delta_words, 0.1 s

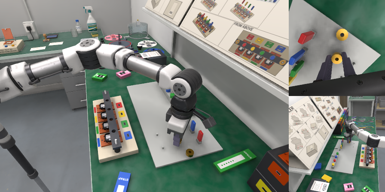R 107 471 388, 1 100 0, -47 1 -88, 24. Base. Camera 506, -1 59 80, 100 2 0

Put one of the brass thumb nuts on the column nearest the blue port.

R left 19 up 24 near 3 ccw 5 close 10
